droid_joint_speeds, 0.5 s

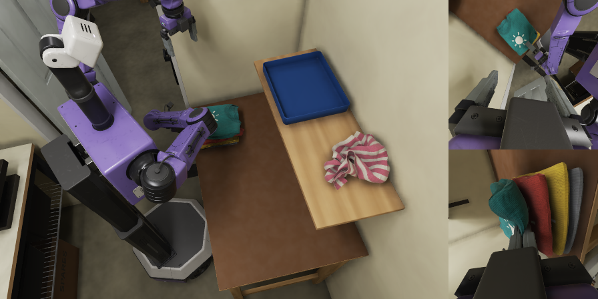R joints 78 -22 56 85 -79 -144 -69, 398 75 99, 78 -42 -47, -41 22 -88, 7. L joints 159 21 52 88 9 -115 -2, 425 92 530, 0 -1 -100, -100 -5 0, 94. Torso joints 842. Base. Camera 23 -701 1223, 28 44 -85, 76 -64 -8

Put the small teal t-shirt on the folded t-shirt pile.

[-0.06, 0.01, 0.01, -0.01, -0.01, -0.08, 0.04, 0.94, 0.00, 0.00, 0.00, 0.00, 0.00, 0.00, 0.00, 0.00, 0.000, 0.000, 0.000, 0.000]
